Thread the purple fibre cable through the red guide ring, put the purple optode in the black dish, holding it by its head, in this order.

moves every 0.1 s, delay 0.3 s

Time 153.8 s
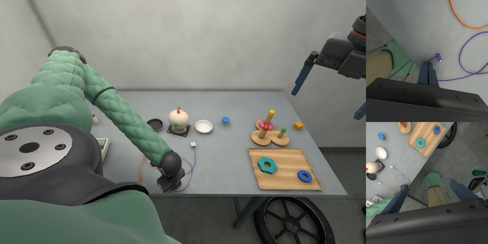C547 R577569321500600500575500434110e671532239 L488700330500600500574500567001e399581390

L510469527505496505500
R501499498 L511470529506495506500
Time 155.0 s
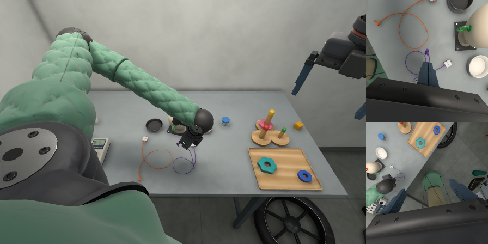C547 R577569320500600500575500434110e671532239 L503671370470593520557501582001e410568396

L518481544507493512500e542486511
L517483544507493512500e542492509
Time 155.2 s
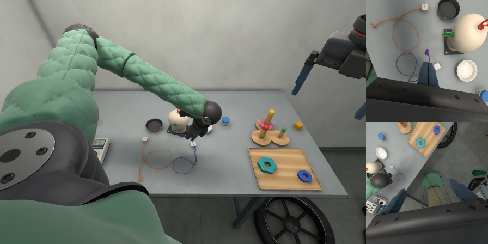C547 R577568320500600500575500434110e671532239 L507666379462590522553501585001e417565398

L510486542506492512500e537495507
L502489537506492511500e529499504
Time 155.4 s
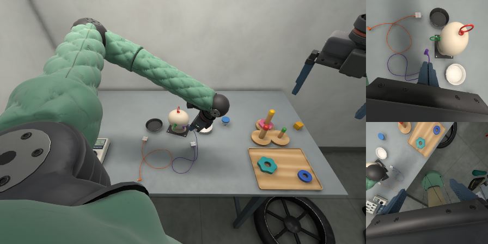C547 R577569320500600500575500434110e671532239 L511663389454585524548501588001e424562400

L491496526505494510500e519502503
L484501517504496508500
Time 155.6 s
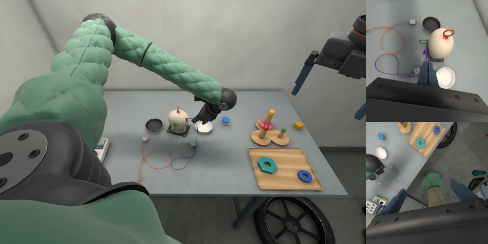C547 R577569320500600500575500434110e671532239 L514659399445580525543501590001e432560402

L483504509503497505500
L488502503502498503500
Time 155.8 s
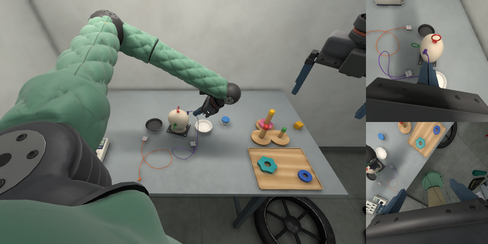C547 R577568320500600500575500434110e670532239 L515657407437574525537501593001e436559403

L495501500
L499499499
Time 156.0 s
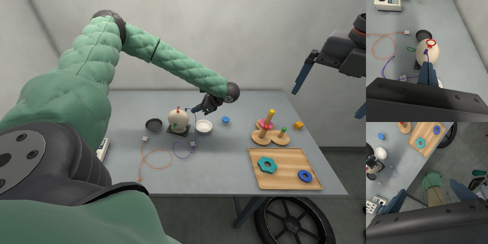C547 R576568320500600500575500434110e670531239 L512657411432569524534500594001e437558403

hold
hold
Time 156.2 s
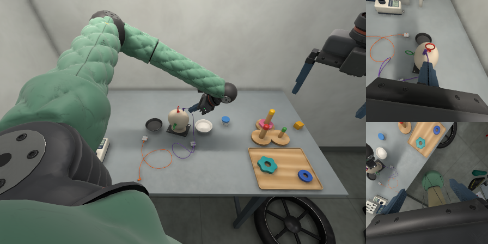C547 R577568320500600500575500434110e670531239 L509658412430567524532500595001e437559403

hold
hold
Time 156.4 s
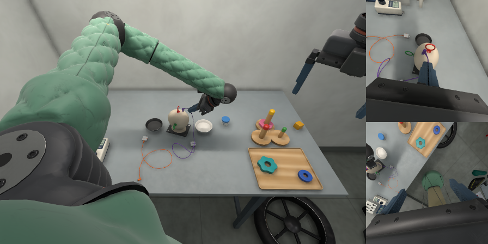C547 R577568320500600500575500434110e671531239 L509658413430567524532500595001e437559403

hold
hold
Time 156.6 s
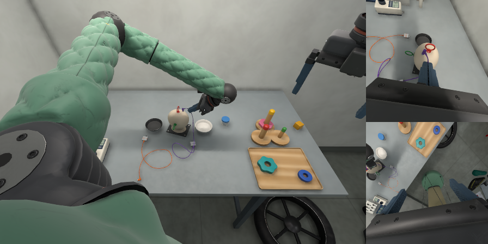C547 R577568320500600500575500434110e670531239 L509658413430567524532500595001e437559403

L500497498
hold
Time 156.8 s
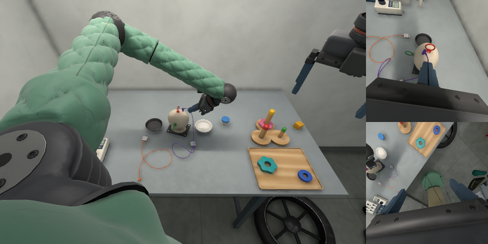C547 R577568320500600500575500434110e670531239 L509658413430567524532500595001e437559403

hold
hold
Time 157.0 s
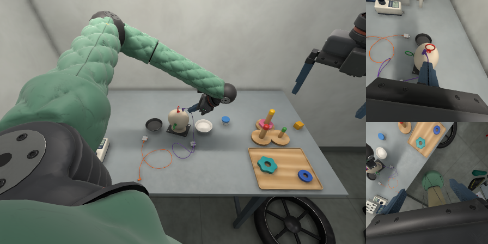C547 R577568320500600500575500434110e670531239 L509658413430567524532500595001e437559403

hold
L498501500500504500500
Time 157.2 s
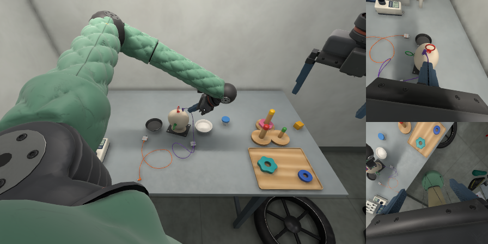C547 R577568320500600500575500434110e670531239 L509658412430567524532500595001e436559403

L496503502500508500500
L494505503500512500500
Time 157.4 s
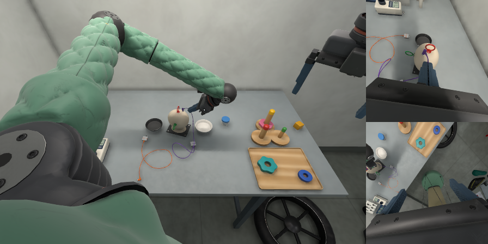C547 R577568320500600500575500434110e670531239 L509658412430567524532500595001e436559403

L493506505500515500500
L492505505500514500500
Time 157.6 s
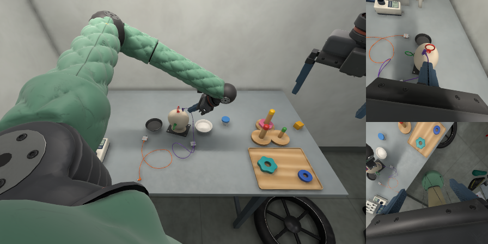C547 R577568320500600500575500434110e670531239 L508658413430567526535500594001e436559403

L492504504500511500500
L492501503
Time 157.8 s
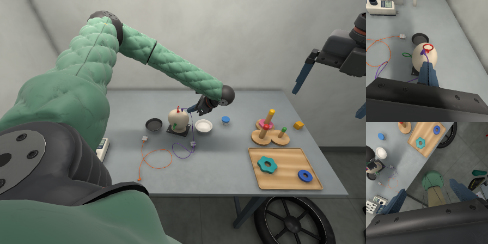C547 R577568320500600500575500434110e670531239 L507660414433567532542500591001e435559402

L492499502
L492498501e500499500
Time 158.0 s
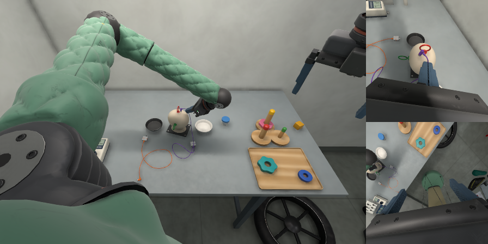C547 R577568320500600500575500434110e670531239 L505661415437567539552500585001e432558402

L491499501500501499500
L492500500499501496500
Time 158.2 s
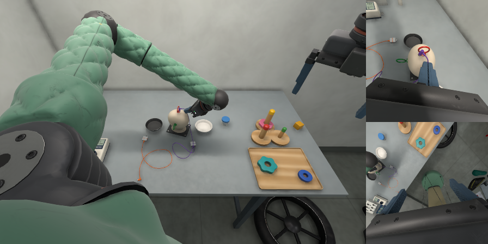C547 R577568320500600500575500434110e671531239 L504662416438567541556500583001e430558402

L491501499498500492500
L493500499497499490500
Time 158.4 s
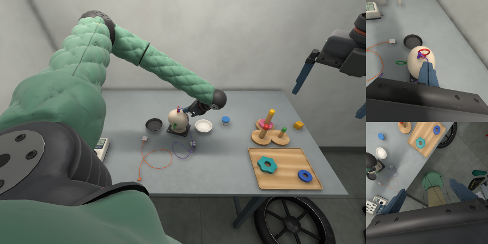C547 R577568320500600500575500434110e671532239 L502663417438567541556500583001e429558401

L496500498497500491500
L499500498498500494500
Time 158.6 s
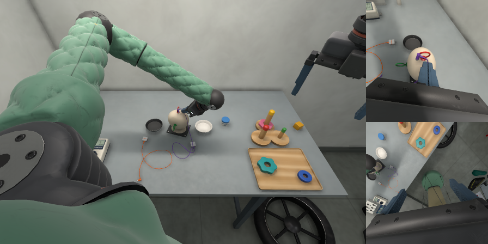C547 R577569320500600500575500434110e670532239 L500663417440569541556499583001e426558401

hold
L500499499500500500500
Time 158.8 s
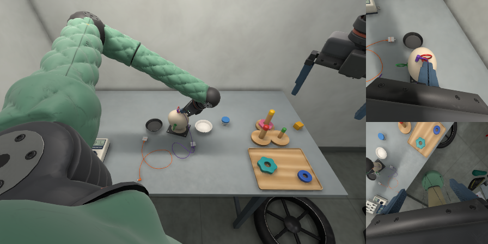C547 R577569320500600500575500434110e671532239 L499664417445574539556497583001e420558399

hold
hold
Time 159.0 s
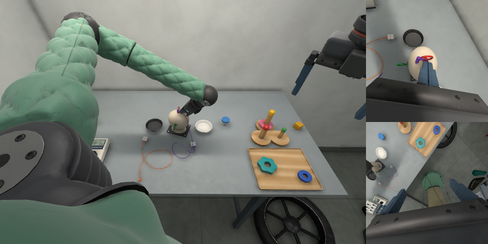C547 R577568320500600500575500434110e671532239 L499664417449577538556496583001e417558398

hold
L502497498501500501500
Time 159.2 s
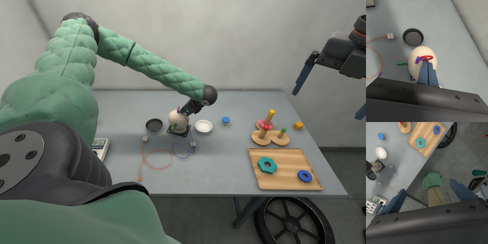C547 R577569320500600500575500434110e671532238 L499664417449577538556496583001e417558398

L506497497501500503500
L510497496502500505500
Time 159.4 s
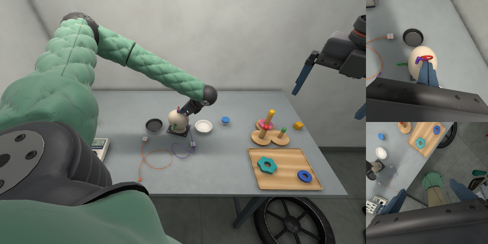C547 R577569320500600500575500434110e671532239 L498664417449577538556496583001e416558398

L512496496502500506500
L513496496502500507500
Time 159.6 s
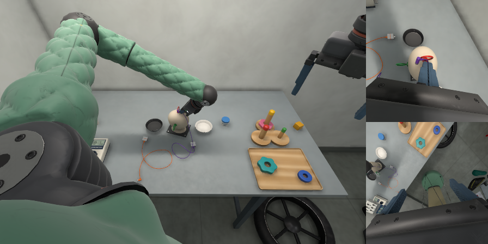C547 R577569320500600500575500434110e671532239 L499664417449577538556496583001e417558398

L512496496502500507500
L510497496502500505500e529500506
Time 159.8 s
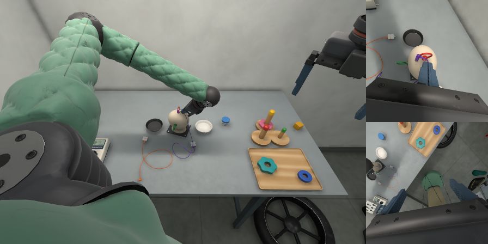C547 R577569320500600500575500434110e671532239 L501664417446575539556497583001e421559400

L507497497502500504500
hold
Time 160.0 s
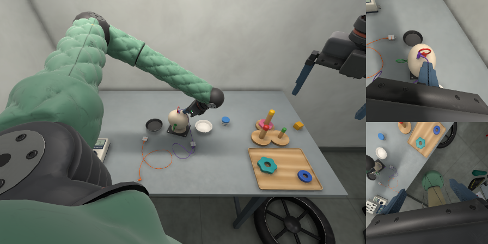C547 R577569320500600500575500434110e671532238 L503663416443571540556498583001e426559401

hold
L500498498
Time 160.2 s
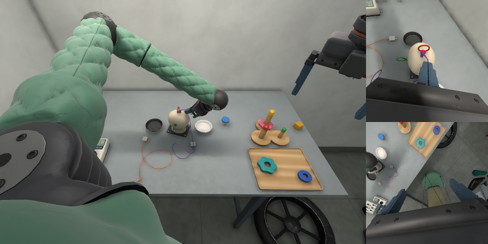C547 R577569320500600500575500434110e670532239 L505663415440568541556500583001e431559402

hold
hold
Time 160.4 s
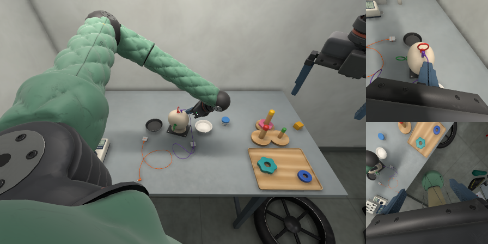C547 R577569320500600500575500434110e670532239 L506663415438567542556500583001e433558402

hold
hold
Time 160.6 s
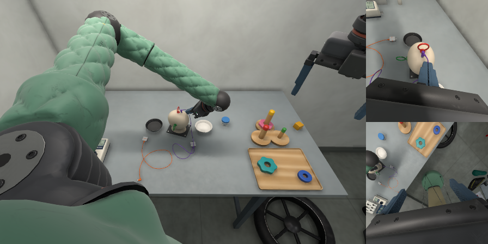C547 R577569320500600500575500434110e670532239 L506663415438567542556500583001e433558402

hold
L498496499500502500500
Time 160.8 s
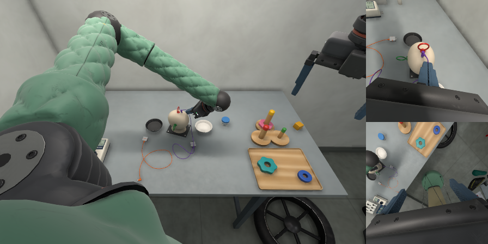C547 R577569320500600500575500434110e671532239 L507663415438567542556500583001e434558402

L497495500500504500500
L496495501500505500500
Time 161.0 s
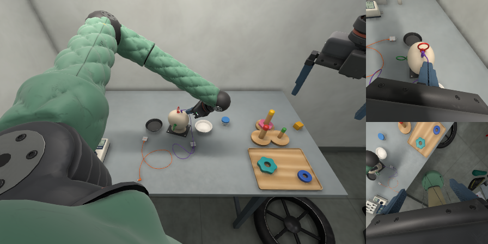C547 R577569320500600500575500434110e671532239 L507663415438567542556500583001e434558402

L496495500500504500500
hold
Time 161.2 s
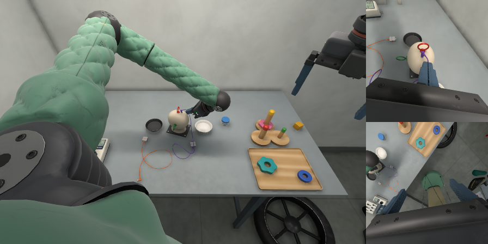C547 R577569320500600500575500434110e670532239 L506663415439567542557500582001e433558402

L500497499500501500500
hold
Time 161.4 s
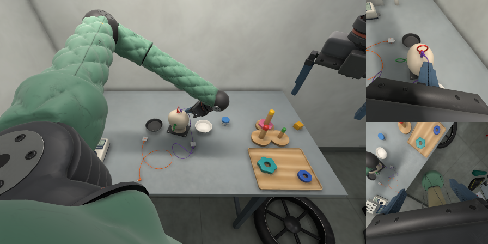C547 R577569320500600500575500434110e670532239 L506662416441567545560500580001e431558402

hold
hold
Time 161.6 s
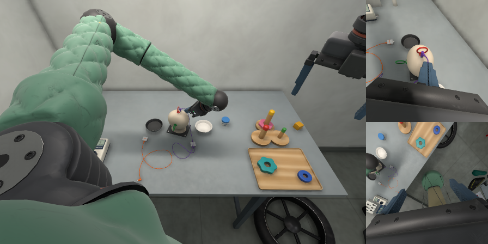C547 R577569320500600500575500434110e671532239 L505662416441567545561500579001e430557402

L498499499
L497499500
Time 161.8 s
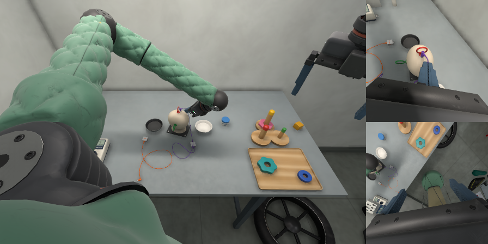C547 R577569320500600500575500434110e671532239 L505661416442567546562500579001e430557402

L496499500501501500500
L495498500
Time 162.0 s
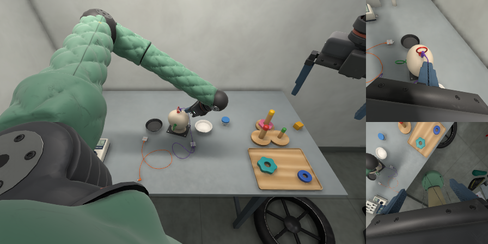C547 R577569320500600500575500434110e670532239 L505662416442567546562500579001e430557402

L495498500500502500500
L495498500500503500500
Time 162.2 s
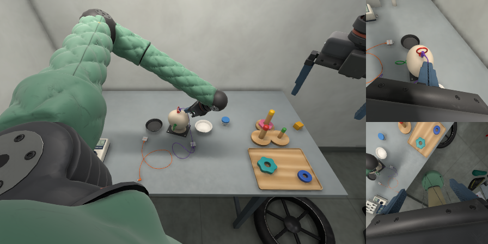C547 R577569320500600500575500434110e670532239 L504662416442567546562500579001e430557401

L495498500500503500500
L494499500500502500500
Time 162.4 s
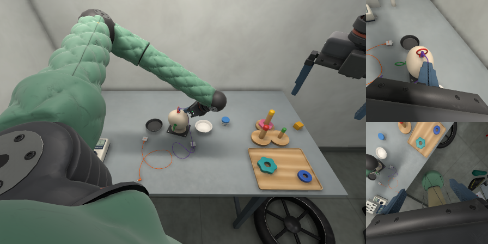C547 R577569320500600500575500434110e671532239 L503662417442567547562500578001e429557401

L494499500
L494500499
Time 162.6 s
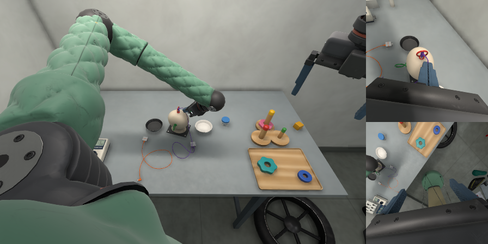C547 R577569320500600500575500434110e671532239 L502662417443567548564500577001e427557401

L494501500
L494503500
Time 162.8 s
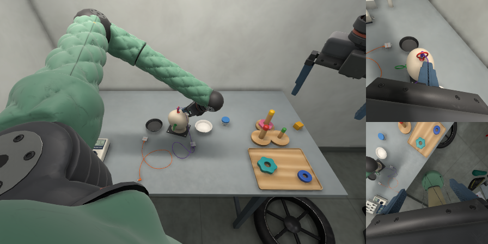C547 R577569320500600500575500434110e671532239 L501662417444567548565500576001e426557401

L496502500
L497501500
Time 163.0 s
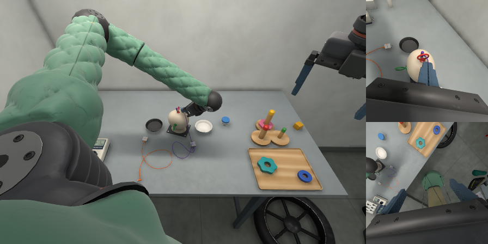C547 R577569320500600500575500434110e671532239 L500662417444567549565500576001e425557400

hold
L499499499
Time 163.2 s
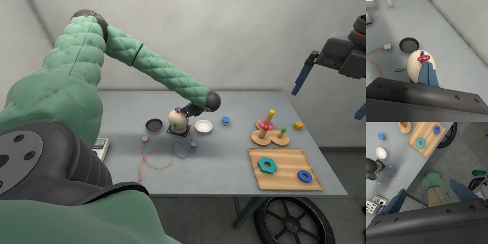C547 R577569320500600500575500434110e671532239 L499663418444567549565500576001e424557400

hold
hold
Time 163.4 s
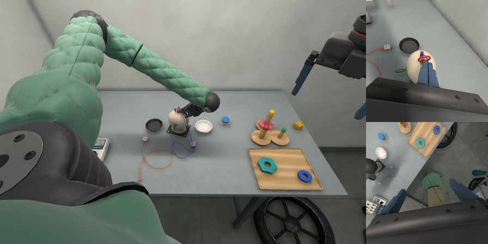C547 R577569320500600500575500434110e671532239 L498664418444567549565500576001e423558400

hold
hold
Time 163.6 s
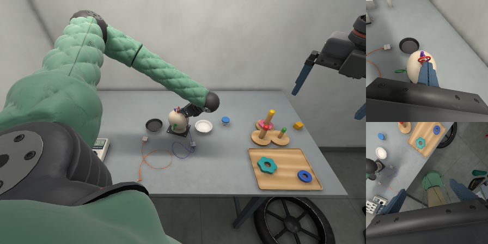C547 R577569320500600500575500434110e671532239 L498664418444567549565500576001e423558400

hold
hold
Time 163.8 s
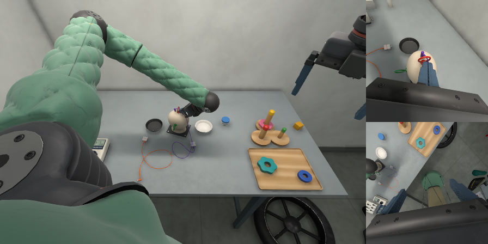C547 R577569320500600500575500434110e671532239 L498664418444567549565500576001e423558400

hold
hold
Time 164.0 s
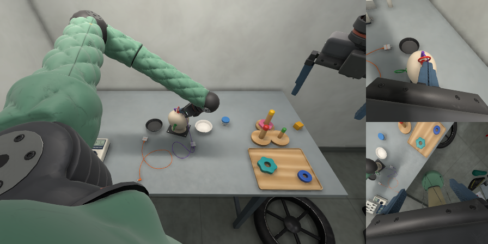C547 R577569320500600500575500434110e671532239 L498664418444567549565500576001e423558400

hold
hold
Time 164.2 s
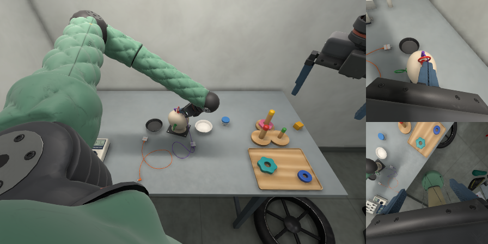C547 R577569320500600500575500434110e671532239 L498664418444567549565500576001e423558400

L500498499500501500512
hold
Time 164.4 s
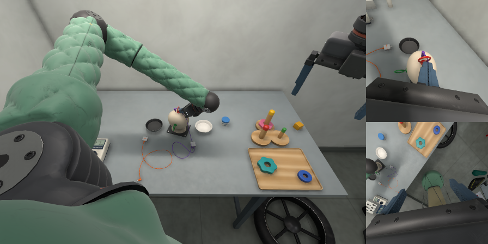C547 R577569320500600500575500434110e671532239 L498664418444567549565500576001e423558400

hold
hold
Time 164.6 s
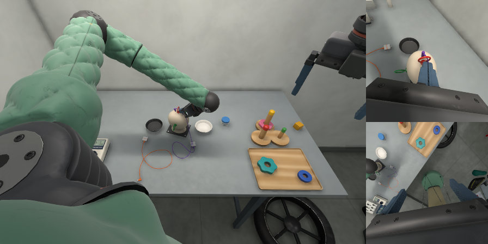C547 R577569320500600500575500434110e671532239 L498664418444567549565500576001e423558400

hold
hold
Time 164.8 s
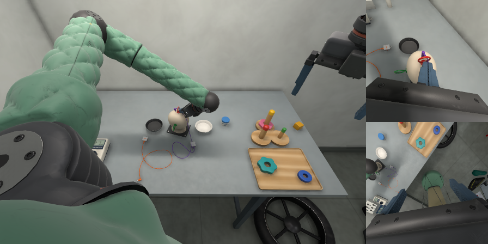C547 R577569320500600500575500434110e671532239 L498664418444567549566500575001e423558400

hold
hold
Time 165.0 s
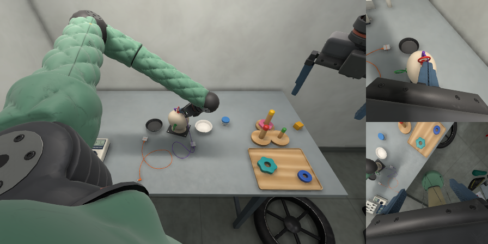C547 R577569320500600500575500434110e671532239 L498664418444567549566500575001e423558400

hold
hold
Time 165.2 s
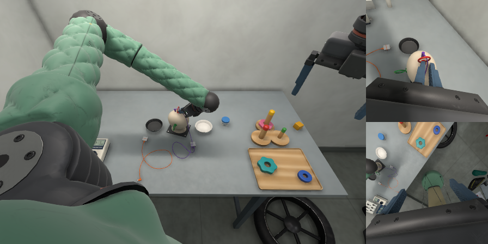C547 R577569320500600500575500434110e671532239 L498664418444567549566500575013e423558400

hold
hold
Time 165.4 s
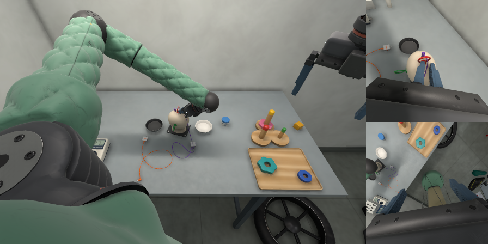C547 R577569320500600500575500434110e671532239 L498664418444567549566500575013e423558400

L503495497499499498500
L505491496497497496506
